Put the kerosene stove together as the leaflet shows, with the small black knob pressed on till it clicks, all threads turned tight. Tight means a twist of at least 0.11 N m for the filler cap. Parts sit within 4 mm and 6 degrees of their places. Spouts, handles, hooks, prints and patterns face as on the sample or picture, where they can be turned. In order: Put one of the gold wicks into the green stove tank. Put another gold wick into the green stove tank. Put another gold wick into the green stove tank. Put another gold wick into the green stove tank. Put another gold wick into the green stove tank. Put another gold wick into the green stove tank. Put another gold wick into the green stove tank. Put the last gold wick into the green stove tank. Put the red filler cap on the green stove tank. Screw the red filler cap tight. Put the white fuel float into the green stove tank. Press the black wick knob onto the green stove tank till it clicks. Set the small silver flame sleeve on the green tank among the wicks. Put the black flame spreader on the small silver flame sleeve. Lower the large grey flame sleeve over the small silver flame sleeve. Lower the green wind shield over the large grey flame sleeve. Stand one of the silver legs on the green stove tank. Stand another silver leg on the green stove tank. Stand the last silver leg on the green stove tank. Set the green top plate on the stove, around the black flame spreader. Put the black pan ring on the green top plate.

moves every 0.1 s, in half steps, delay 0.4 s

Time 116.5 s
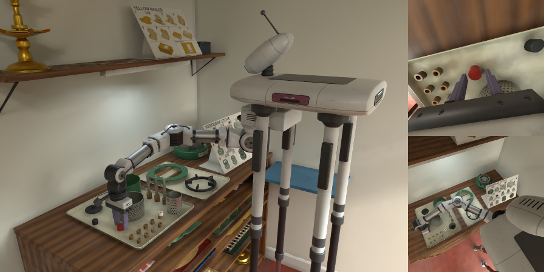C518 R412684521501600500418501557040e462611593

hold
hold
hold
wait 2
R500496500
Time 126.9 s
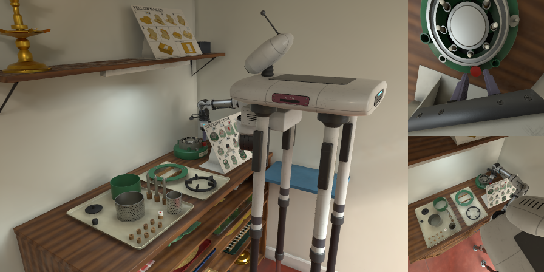C518 R499663726499600499502501600034e573593676

R500500500500412500500
R500502500500414500500
R500500500500414500500
R500500500500412500500
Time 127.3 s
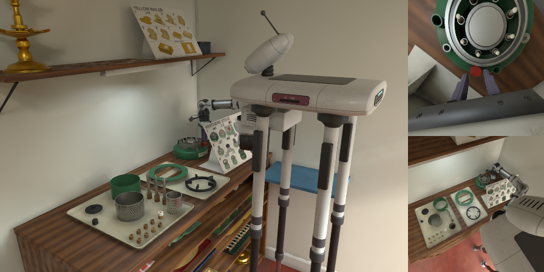C518 R499663726499600499461500592034e573595676

R500504500500412500500
R500510500500414500500
R500516500500414500500
R502522499500418500500
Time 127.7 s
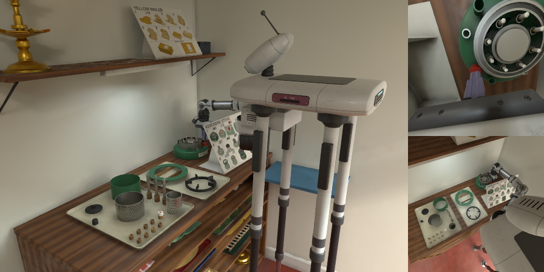C518 R499663726499600499413500549000e574598677

R500522497500448500500
R500518500500490500500
R500512500500548500500
R500508500500594500500
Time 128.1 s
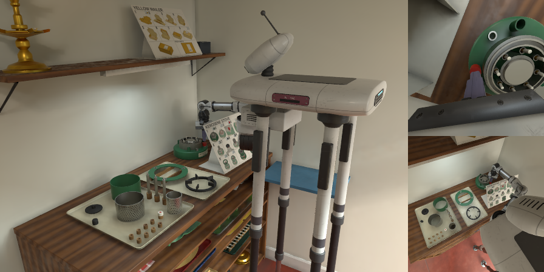C518 R499665726499600499401499486000e574602678

R500508500499616498500
R500508500499622498500
R500508500499622498500
R502508499499620498500
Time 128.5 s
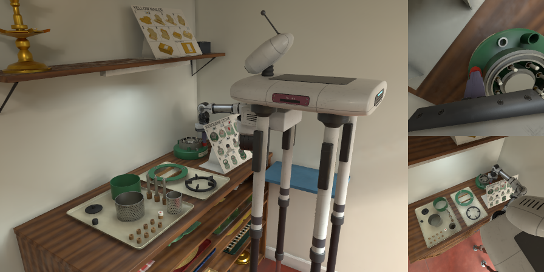C518 R499668725499600499403499478000e574604678

R502508499500620500500
R502508499500622500500e499478496
R502508499499622498500
R500508497499622498500
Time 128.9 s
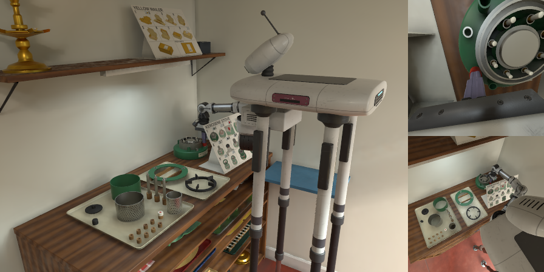C518 R499668726499600499420500560000e574601678

R500508497499622498500
R500508497497622500500
R500508497499620498500
R500508497499620498500
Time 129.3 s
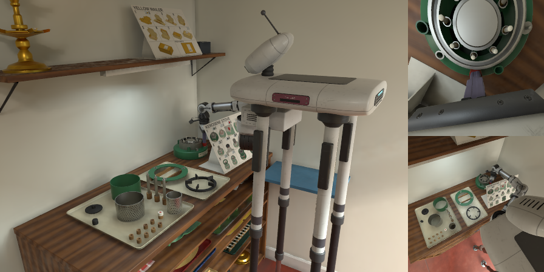C518 R499668726499600499496501600000e573597677

R499508498500622500500
R499506498500622500500
R499506498499620498500
R499506498499620498500e494496500
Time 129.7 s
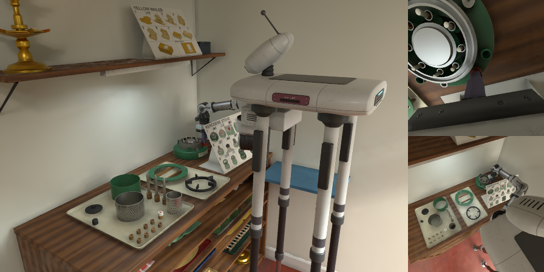C518 R499668726499600499575501566000e571593676

R499506498500622500500
R497506500500622500500e501506502
R497506500500622500500
R497506500500614500500
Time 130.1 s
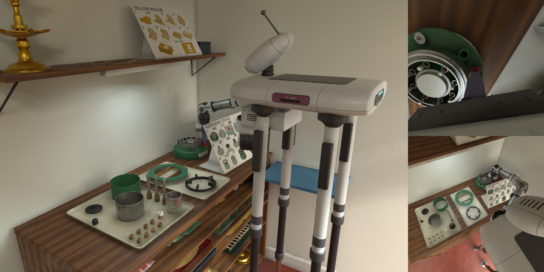C518 R499668726500600499599500483000e569588675

R497506500500572500500e496494498
hold
R498506501
hold
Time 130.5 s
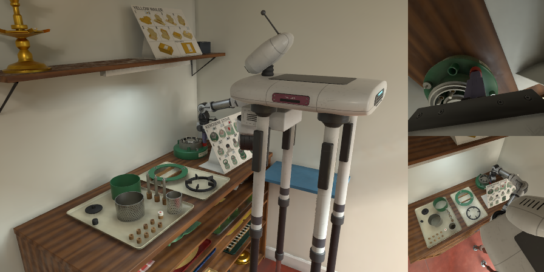C518 R499668725500600499549499413000e569587675

R498504501
R497496500
R494486500500494500500e507512502
R496486498500452500500e514528507
R500496500500408500500
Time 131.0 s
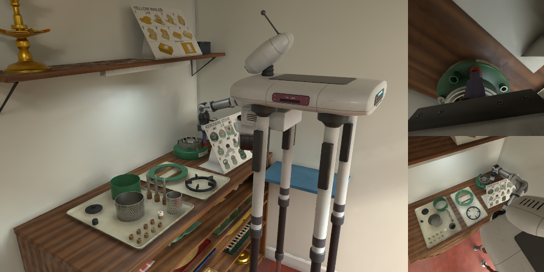C518 R499668725500600499520499402000e569586675

R501502502498386501500
R500502500498382501500
R500502500501382502500
R498500501501380502500
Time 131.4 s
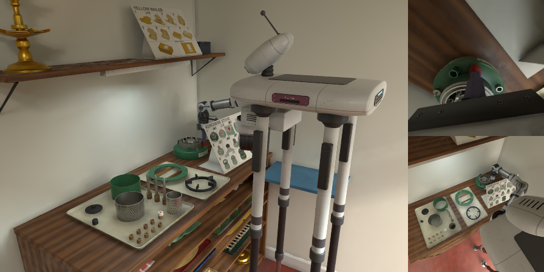C518 R498666725500600499543499410000e570589675

R500502500500380500500
R500502500500382500500
R499502498500382500500
R500500500500380500500
